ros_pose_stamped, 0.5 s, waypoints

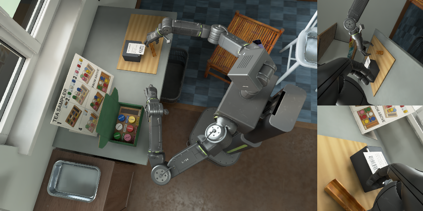R 689 -181 900, 20 -10 -98, 70 71 7, 49, tips 13 9 105, 20 70 105, 5 72 106, -8 34 56, -18 33 50. L 488 159 1005, 49 4 -87, -34 93 -15, 46, tips 13 -10 104, 20 -69 105, 5 -69 105, -9 -34 56, -18 -33 50. Base. Camera 144 424 2095, 23 -21 -95, -86 -50 -10
right_pose: {position: {x: 0.6889, y: -0.1813, z: 0.8999}, orientation: {x: 0.380, y: 0.918, z: -0.008, w: 0.111}}
right_gripper: {position: 0.0494}
right_thumb: {thumb_x: 0.0126, thumb_y: 0.0087, thumb_z: 0.1046}
right_index: {index_x: 0.0197, index_y: 0.0698, index_z: 0.1050}
right_middle: {middle_x: 0.0050, middle_y: 0.0718, middle_z: 0.1061}
right_ring: {ring_x: -0.0080, ring_y: 0.0339, ring_z: 0.0559}
right_little: {little_x: -0.0180, little_y: 0.0327, little_z: 0.0505}
left_pose: {position: {x: 0.4881, y: 0.1587, z: 1.0047}, orientation: {x: -0.189, y: 0.949, z: -0.030, w: 0.251}}
left_gripper: {position: 0.0463}
left_thumb: {thumb_x: 0.0126, thumb_y: -0.0099, thumb_z: 0.1043}
left_index: {index_x: 0.0203, index_y: -0.0686, index_z: 0.1050}
left_middle: {middle_x: 0.0051, middle_y: -0.0689, middle_z: 0.1049}
left_ring: {ring_x: -0.0086, ring_y: -0.0338, ring_z: 0.0557}
left_little: {little_x: -0.0181, little_y: -0.0329, little_z: 0.0502}
base: {forward: 0.0000, left: 0.0000, turn_left: 0.000}

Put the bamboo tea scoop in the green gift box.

right_pose: {position: {x: 0.6710, y: -0.2028, z: 0.8915}, orientation: {x: 0.377, y: 0.922, z: -0.040, w: 0.082}}
right_gripper: {position: 0.0522}
right_thumb: {thumb_x: 0.0127, thumb_y: 0.0093, thumb_z: 0.1043}
right_index: {index_x: 0.0196, index_y: 0.0699, index_z: 0.1050}
right_middle: {middle_x: 0.0048, middle_y: 0.0738, middle_z: 0.1050}
right_ring: {ring_x: -0.0080, ring_y: 0.0339, ring_z: 0.0560}
right_little: {little_x: -0.0179, little_y: 0.0327, little_z: 0.0506}
left_pose: {position: {x: 0.4889, y: 0.1591, z: 1.0041}, orientation: {x: -0.189, y: 0.949, z: -0.031, w: 0.251}}
left_gripper: {position: 0.0464}
left_thumb: {thumb_x: 0.0124, thumb_y: -0.0099, thumb_z: 0.1043}
left_index: {index_x: 0.0203, index_y: -0.0687, index_z: 0.1050}
left_middle: {middle_x: 0.0051, middle_y: -0.0683, middle_z: 0.1049}
left_ring: {ring_x: -0.0087, ring_y: -0.0339, ring_z: 0.0552}
left_little: {little_x: -0.0179, little_y: -0.0331, little_z: 0.0502}
base: {forward: 0.0002, left: 0.0001, turn_left: 0.000}
